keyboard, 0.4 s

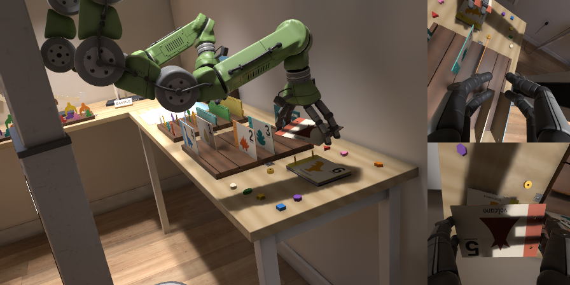R 193 358 974, 7 99 11, -63 -4 78, 126, tips 19 -80 143, 18 80 143, -18 80 143, -18 -81 143. L -38 277 1187, 5 82 -56, -73 -35 -59, 22, tips 18 19 146, 18 -19 146, -18 -19 147, -18 19 146. Base. Camera 454, -5 34 94, 99 16 0

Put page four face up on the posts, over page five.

R> d11 f37 s7 k4 e13 j4 thumb 0 1 0 L> a88 f32 w33 i15 e13 l13 x1
